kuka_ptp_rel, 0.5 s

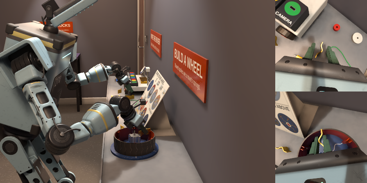R joints 47 33 -41 112 -143 69 13, 516 -126 74, 51 38 -77, 59 -81 -1, 14. L joints 13 43 28 96 -144 76 12, 427 643 69, 48 25 -84, 48 -88 1, 39. Torso joints 467. Camera 496 -1443 630, -1 96 -27, 100 1 0

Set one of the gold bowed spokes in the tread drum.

R: PTP_REL {A1 -0.86, A2 -0.15, A3 -0.36, A4 -1.15, A5 -0.65, A6 -1.61, A7 -0.53}
R: GRIP(0.2)
